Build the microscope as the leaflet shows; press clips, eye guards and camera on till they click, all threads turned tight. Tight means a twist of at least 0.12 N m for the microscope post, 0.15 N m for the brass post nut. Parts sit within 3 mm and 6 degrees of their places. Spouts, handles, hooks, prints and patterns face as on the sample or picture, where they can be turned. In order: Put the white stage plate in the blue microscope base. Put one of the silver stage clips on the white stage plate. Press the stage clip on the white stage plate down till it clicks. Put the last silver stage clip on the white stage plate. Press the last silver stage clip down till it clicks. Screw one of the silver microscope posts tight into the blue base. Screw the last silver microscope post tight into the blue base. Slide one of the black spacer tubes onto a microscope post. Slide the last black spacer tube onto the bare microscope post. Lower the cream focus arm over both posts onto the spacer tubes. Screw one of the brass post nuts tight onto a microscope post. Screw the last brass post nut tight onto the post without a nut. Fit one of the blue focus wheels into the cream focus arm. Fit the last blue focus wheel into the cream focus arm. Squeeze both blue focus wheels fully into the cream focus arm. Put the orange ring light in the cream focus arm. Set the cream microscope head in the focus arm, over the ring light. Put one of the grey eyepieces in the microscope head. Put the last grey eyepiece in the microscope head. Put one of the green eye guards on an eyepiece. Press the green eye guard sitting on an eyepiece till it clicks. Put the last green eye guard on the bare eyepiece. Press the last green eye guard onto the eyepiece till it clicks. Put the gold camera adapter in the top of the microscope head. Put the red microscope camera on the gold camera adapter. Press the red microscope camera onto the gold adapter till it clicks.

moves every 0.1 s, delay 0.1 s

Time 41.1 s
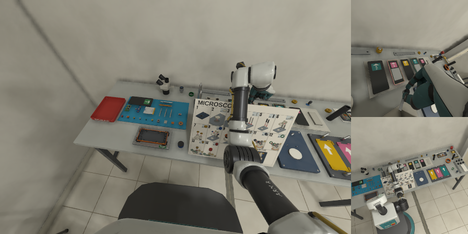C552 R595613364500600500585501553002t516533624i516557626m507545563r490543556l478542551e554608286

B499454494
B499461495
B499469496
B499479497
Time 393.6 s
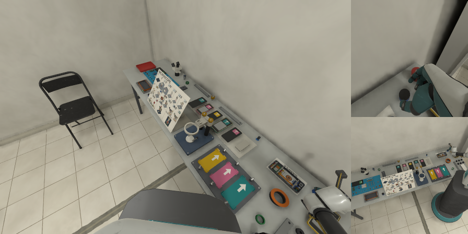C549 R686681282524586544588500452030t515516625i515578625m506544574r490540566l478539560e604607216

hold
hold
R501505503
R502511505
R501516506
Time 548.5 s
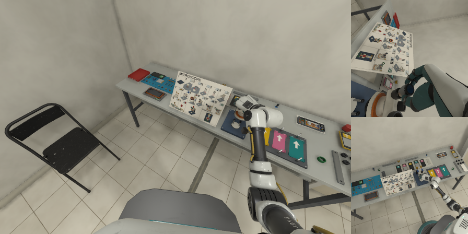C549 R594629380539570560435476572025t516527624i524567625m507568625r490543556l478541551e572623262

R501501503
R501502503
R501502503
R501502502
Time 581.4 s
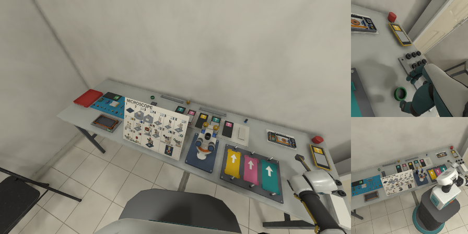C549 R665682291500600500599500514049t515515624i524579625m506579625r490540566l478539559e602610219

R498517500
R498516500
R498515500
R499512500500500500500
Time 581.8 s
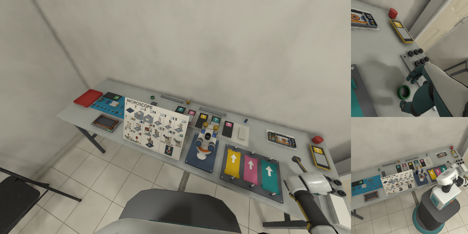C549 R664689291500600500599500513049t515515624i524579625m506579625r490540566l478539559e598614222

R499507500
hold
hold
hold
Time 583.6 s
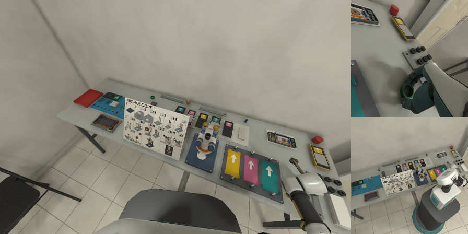C549 R664692291500600500599500513032t515522624i523570625m506570625r490540564l478539558e597615223

Rt500506499m500497500r500500497
Rr500500497l501501498
Ri500496499m500497499l500500498
hold
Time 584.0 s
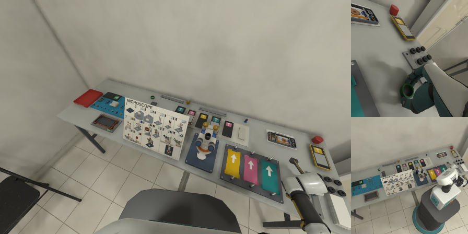C549 R664692291500600500599500513032t515523624i524569626m506569625r491540561l479540555e597615223

R499498500r499501498l500501498
R499493500
R499486500
R499474501
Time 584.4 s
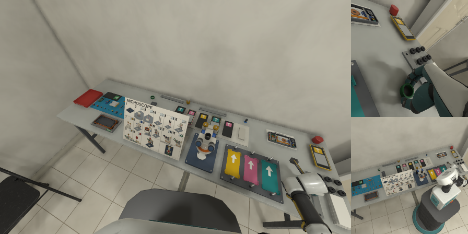C549 R664690291500600500599500513031t515523624i524569625m506569625r490541559l479541554e598614222

R497464503501500499500
R489458512504499497500
R480458521507498495500
R472460529510496493500
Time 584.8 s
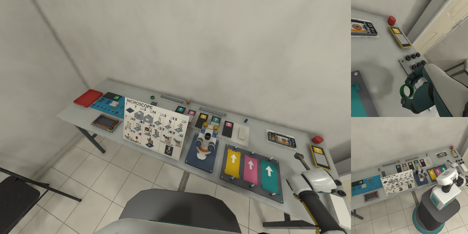C549 R661676295503600505599496514031t515523624i524569625m506569625r490541559l479541553e604608216

R469461533511496492500
R468462534512496492500
R469464534511496492500
R471466532511496492500
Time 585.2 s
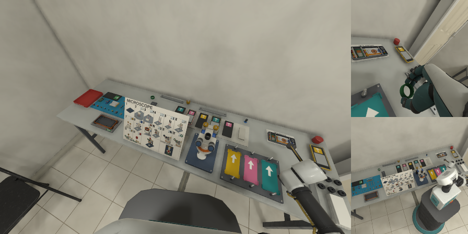C549 R650662308514597520597483518031t515523624i524569625m506569625r490541559l479541553e602609214

R474470529510497493500
R480475523508498494500
R485482516506498496500
R492490509
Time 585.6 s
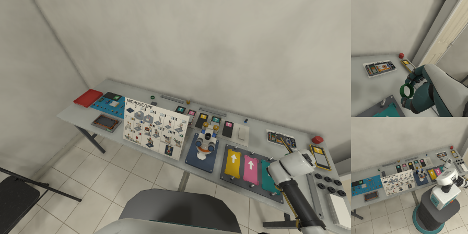C549 R643653316520593530595474518031t515523624i524569625m506569625r490541559l479541553e597614217

hold
hold
R499499500
hold
hold
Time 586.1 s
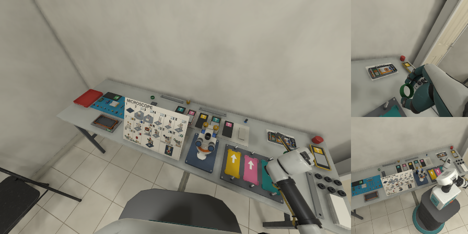C549 R642651318520592532594473519031t515523624i524569625m506569625r490541559l479541553e596615218

hold
R499499500
hold
R499499500
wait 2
B499501500
B495506501
B490513503
B485520505
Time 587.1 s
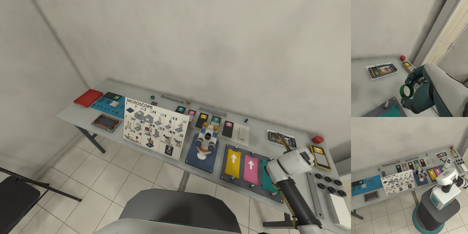C549 R641652318520593532594473519031t515523624i524569625m506569625r490541559l479541553e595615217

B480526506
B475531507
B471536508
B468541509
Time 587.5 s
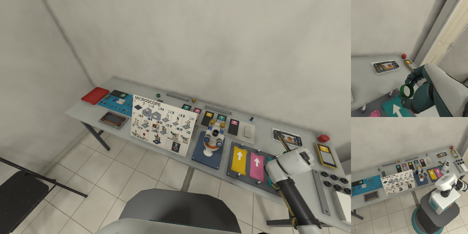C549 R641651317521592532594473519031t515523624i524569625m506569625r490541559l479541553e593616216

B465544509
B463546510
B463547511
B463548511
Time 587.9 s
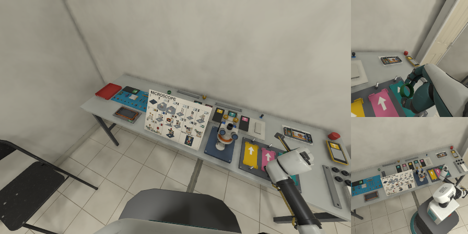C549 R641651318520592532594473519031t515523624i524569625m506569625r490541559l479541553e593616216

R499499500 B464546510
B465544510
Rt501506499i499497499 B467542509
B469538508
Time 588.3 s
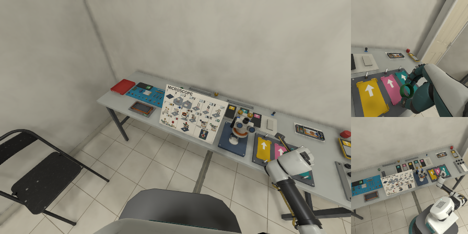C549 R642651318521592532594472519031t515523624i524569625m506569625r490541559l479541553e597615218

B473534507
B478528507
B483522505
B488515504
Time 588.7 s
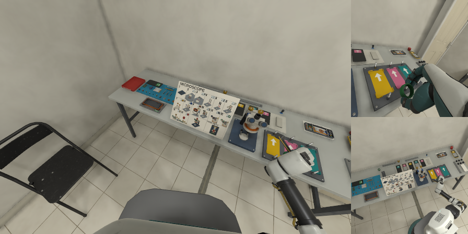C549 R642651318521592532594472519032t515523624i523569625m506569625r490541559l479541553e597615218

B493509502
hold
hold
hold
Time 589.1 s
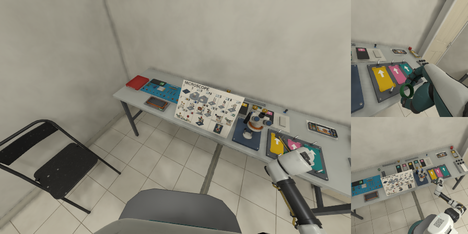C549 R642651318520592532594473519032t515523624i523569625m506569625r490541559l479541553e597615218

hold
hold
hold
hold
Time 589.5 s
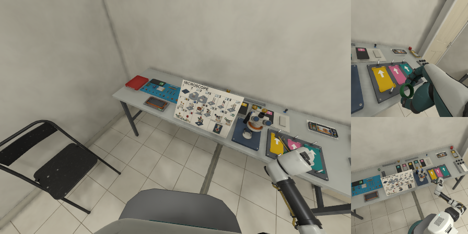C549 R641651318520592532594473519032t515523624i523569625m506569625r490541559l479541553e596616217

hold
hold
R492491508503499498500t500508499i499496500m500497499
R484482517506498495500t500512498i499494499m500495498r500501499l500500499
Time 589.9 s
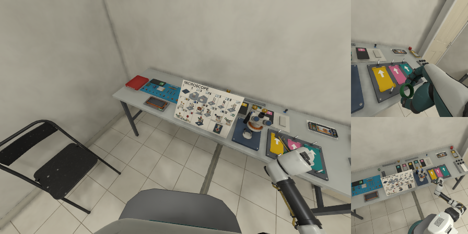C549 R641651318521592533594472519032t515523624i523569625m506569625r490541559l479541553e595616218

R476472526508497493500r500501498l500500498
R473468529510497492500t500512497i499493498m500494498
R471466532511497492500r500501498l500501499
R471466532511496491500
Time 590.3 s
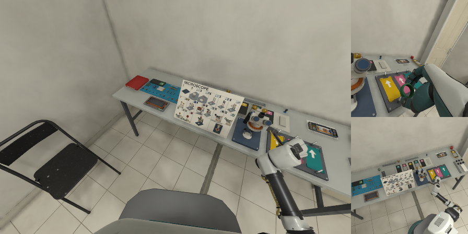C549 R633641328527586543591462518031t515523624i523569625m506569625r490542557l478541552e589621222

R471466533511496491500
R472468532511496491500
R477476531510497493500
R484485529508498494500
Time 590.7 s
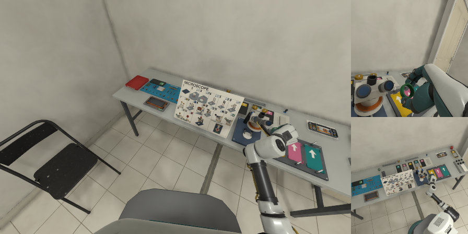C549 R622628342535574557584448516030t515523624i523568625m506569625r490543557l478542551e573629235

R493497524505498497500
R500505518
R503506509
R501502503501500499500
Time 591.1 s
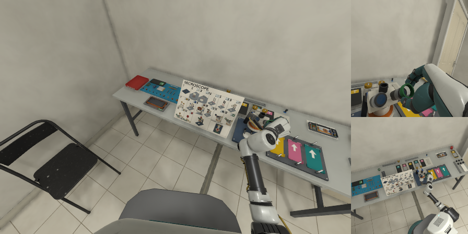C549 R621628349536571561582445515030t515523624i523568625m506569625r490543557l478542551e570630240

hold
hold
hold
hold
R499499500
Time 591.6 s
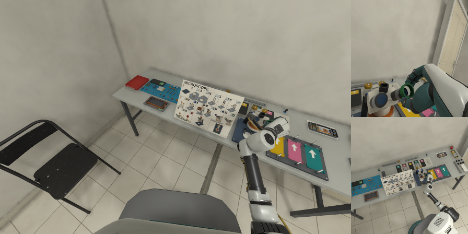C549 R621628349536570562582445515030t515523624i523568625m506569625r490543557l478542551e570630240

R499500500500500501500
R498501501
R499501502
R499502502
R500501502
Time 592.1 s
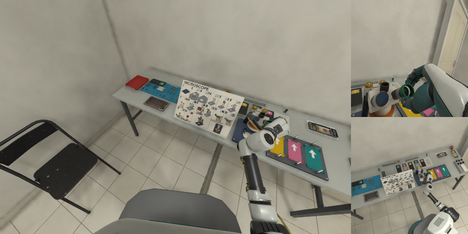C549 R621629350536570562583446515030t515523624i523568625m506569625r490543557l478542551e570630241

R500501502
R500500502
R500501502
R500501502
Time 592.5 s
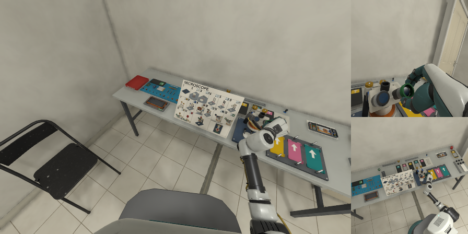C549 R622630351536570562583445515030t515523624i523568625m506569625r490543557l478542551e570630241

R500501502
R500500502
R500500501
R500500501
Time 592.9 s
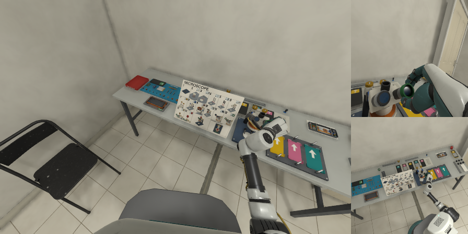C549 R622631352536570562583445514030t515523624i523568625m506569625r490543557l478542551e570630242

hold
hold
R499499500
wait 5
Rt500506499i500497500m500497499
Rt500499500i500499500m500499500
Rt500498500i500502500m500502500
Rt500496500i500504500m500504500
hold
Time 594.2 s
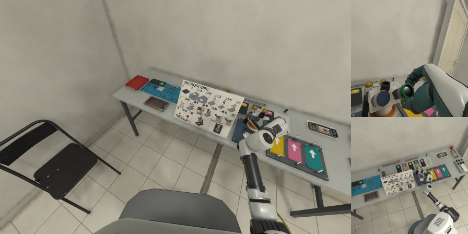C549 R622631351536570562583445514035t515520624i523571625m506571625r490543557l478542551e570630242

Rt500498500
Ri500502500m500502500r500499502l501498503
Rr500498506l500499503
R498496499t501500500r500498506l501498505
R497494496r500499503
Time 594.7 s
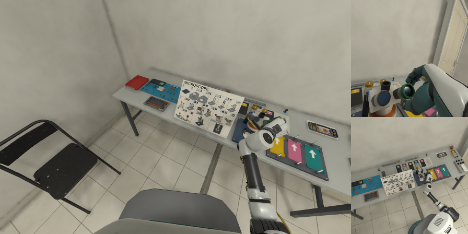C549 R622631351536570562583445515040t514519624i523574625m506574625r490541560l478541554e570630242

R495492494r500500502l500500503
R494490492r500500502l500500502
R495491493
R497494496r500500502
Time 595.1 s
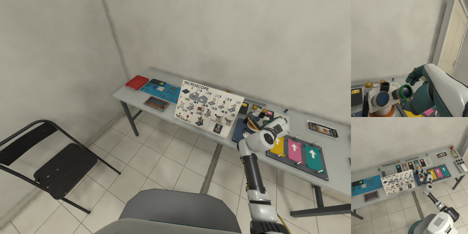C549 R621628349536570562583445515040t515519624i523574625m506574625r490541564l478540558e569630240

Rr500500502l500500501
R499498500
hold
Rt500506500i500494500m500495500l501499501
Rt500512500i500488500m500489500
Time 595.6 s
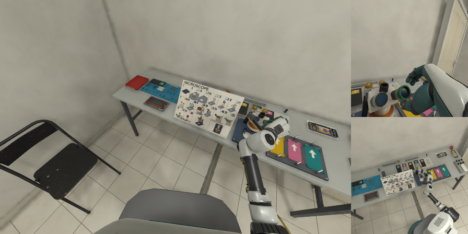C549 R620628349536570562583445515040t515519624i523574625m506574625r490541566l478540559e569630240

Rt500512500i500488500m500489500
Rt500511500i500495500m500490500
R499498499t500503500i500495500m500496500
R498498499t500503500m500497500
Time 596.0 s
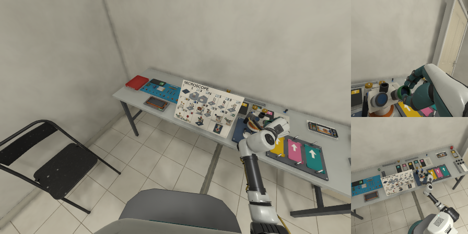C549 R620628349536570562583445515015t515532624i523563625m507561625r490540566l479539560e569630240

R498498499500499500500t500503499i500497499m500498499
Rt501517494i499492497m499492497r500500498l500501498
R499499499t500505498i500497499m500498499r500500499l500500499
R499499499500500501500t501513495i499493498m500494498r500500498l500500498
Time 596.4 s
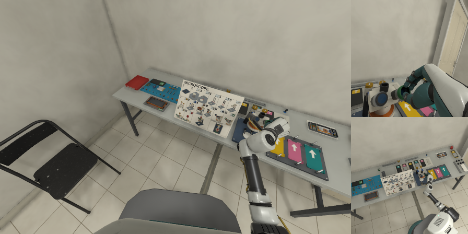C549 R620628348535570562583446515000t516541622i523556624m506556623r490540565l479539559e570630239

Rt502517492i498490496m500492496r500500497l500500497
R499499501i498491496m499492496l501501497
R500500502t499489505i501506502m500506503r500500502l500500502
R500502503r500500502l500499503
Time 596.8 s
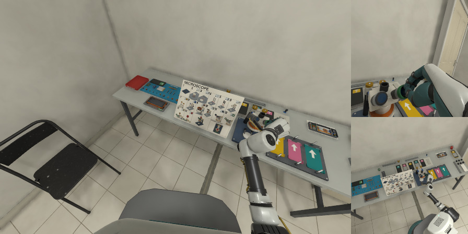C549 R620628348534571562583446515000t516547620i522554623m506553622r490540562l479540556e570630239

R501503503i501505502r500500502
R501503503t500494501r500500502l500500501
R501505503
R501507504t500496501m500502501r500500501
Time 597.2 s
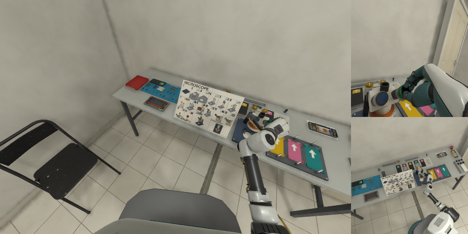C549 R621629349535570562583446515005t515537624i523557625m506558625r490540565l478539559e570630240

R502508505t500496501i501503501
R503510506t500495501
R503511507m500502501
R503513508t501494501i501504501
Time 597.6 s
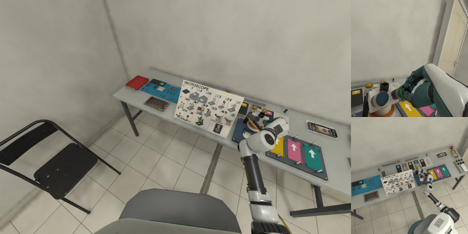C549 R622629351535569563582445514006t515537623i524558625m506559625r490540566l478539559e571630242

R503514508t501493502m500502501
Rt501492502
R502514508
Rt501491503i501504502m500503502
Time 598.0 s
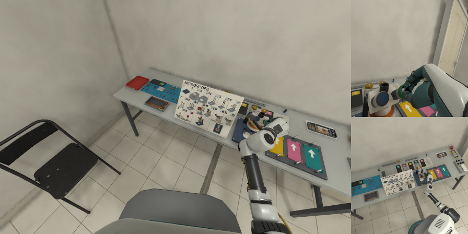C549 R623629352535569563582445514006t515538623i524558625m506559625r490540566l478539559e572630243

Rt501490503
Rt502489503
Rt502488503
Rt502487503i501504501
R501512506t502486503
R499509504t502485503
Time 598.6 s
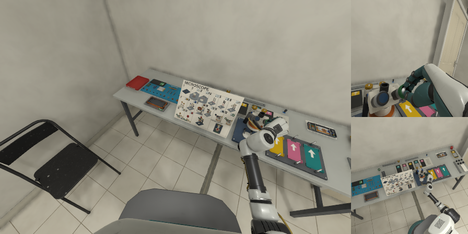C549 R623629352536569563582445514005t515539623i524559625m506559625r490540566l478539559e572630244

R498504502t502484503
R497500500t502483503i501505502
R495497497t502483503
R494495495m500504502
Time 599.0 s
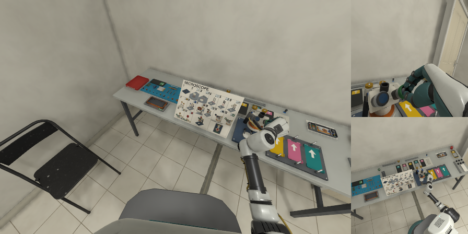C549 R621628350535570562583446515010t515534624i524559626m506559625r490540566l478539559e570630241

R495494495t500498501m500501500
Rt499509499i500498500m500498499
Rt499511498i499497499
Rt499509498i499496498
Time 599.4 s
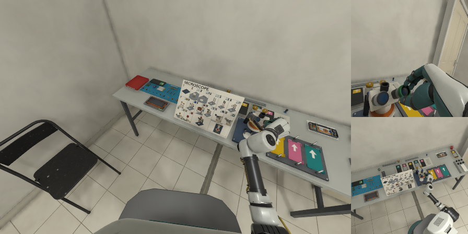C549 R620627348534571562583446515019t516528626i525562627m506561626r490540566l478539559e570630239

R499498500
hold
hold
R496491493
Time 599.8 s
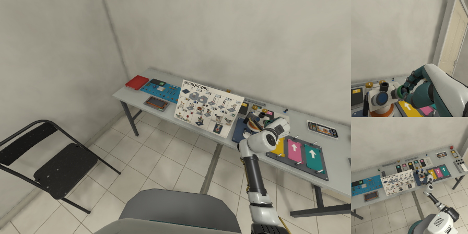C549 R620627348534571562583446515010t515534625i524559625m506560626r490540566l478539559e570630239

R496484486499501500500
R507484478496504503500
R522490474493506506500
R535494471491508509500
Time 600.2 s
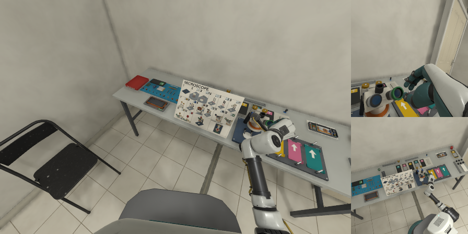C549 R623623341534575557586450514010t515534624i524559625m506560626r490540566l478539559e576628235

R540496470490509510500
R541497470489510510500
R540497471489510510500
R536497473490509509500
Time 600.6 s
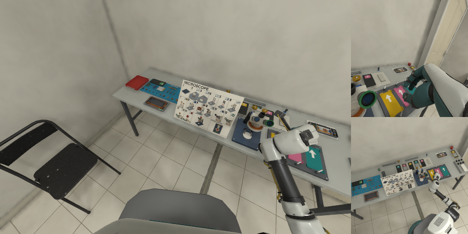C549 R636623330530584545592462510010t515534624i524559625m506560626r490540566l478539559e591620231

R532497477491508508500
R524498482493506506500
R517497487495505505500
R509498493
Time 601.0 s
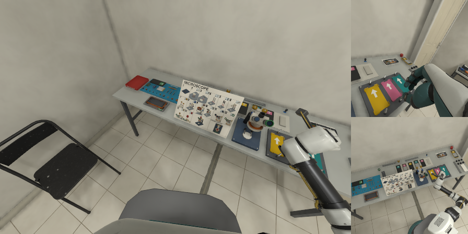C549 R648623321524591532596473504010t515534624i524559625m506560626r490540566l478539559e611601225

R503498498498501501500
hold
hold
hold
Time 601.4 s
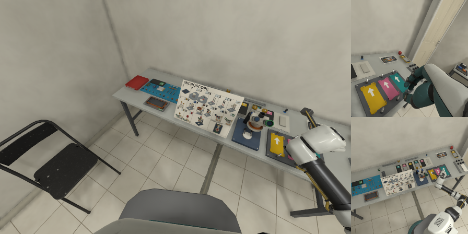C549 R650623320524592531597474503010t515534624i524559625m506560626r490540566l478539559e612599225

B501500501
B504499505
B509498510
B515497516
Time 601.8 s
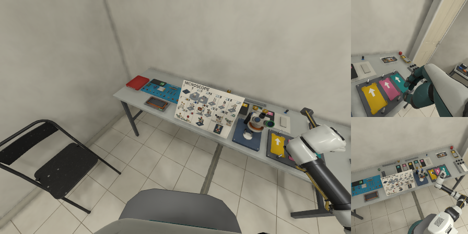C549 R650622321524592531597474503010t515534624i524559625m506560626r490540566l478539559e613600226

B520497521
R499500504 B524496526
B529495531
B533494536
